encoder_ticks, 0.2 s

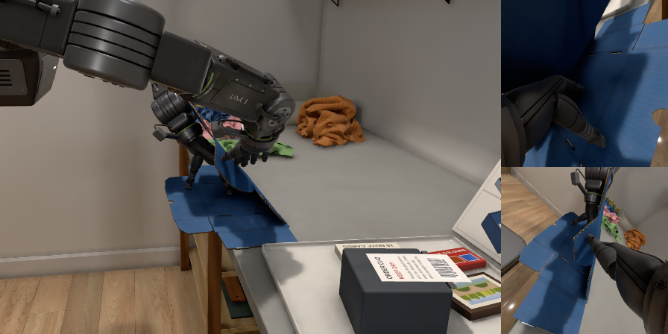R joints 84 56 -105 98 121 -47 -64, 475 -175 91, 0 4 -100, 4 100 4, 22, tips 45 88 61, 18 120 82, 3 127 89, -15 121 82, -34 103 72. L joints 74 35 -111 116 25 -56 78, 436 35 14, 0 -1 -100, -88 48 0, 81, tips 13 11 103, 18 -90 104, 3 -90 105, -11 -90 102, -24 -88 86. Torso joints 726. Base. Camera 289 -1046 390, 21 94 -28, 98 -21 3
3008,2681,857,3162,3420,1510,1321,22,45,88,61,18,120,82,3,127,89,-15,121,82,-34,103,72,2885,2445,790,3367,2329,1415,2939,81,13,11,103,18,-90,104,3,-90,105,-11,-90,102,-24,-88,86,726,0,0,2048

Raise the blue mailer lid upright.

3002,2684,849,3172,3413,1516,1321,24,50,86,62,22,121,80,3,129,85,-15,121,82,-34,103,72,2888,2433,782,3343,2371,1431,2919,80,13,10,104,18,-90,104,5,-86,107,-11,-90,102,-23,-87,86,725,0,0,2048
